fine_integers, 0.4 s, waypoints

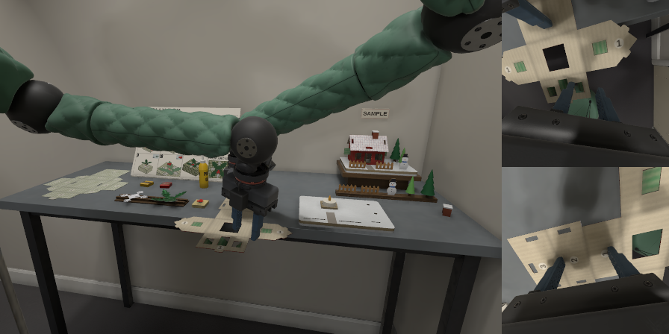R 657 -248 13, 0 0 -100, -100 -1 0, 80. L 483 -301 41, 17 11 -98, -41 -90 -17, 41. Base. Camera -32 -415 334, 94 19 -28, 20 -98 0
65666,-24819,1328,22314,-22091,21,8022,48254,-30143,4093,-29198,6467,-2141,4051,0,0,0

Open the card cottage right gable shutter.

65710,-24852,570,22327,-22111,34,8032,48877,-31096,4431,-27071,10177,-3340,4051,-2,-2,1
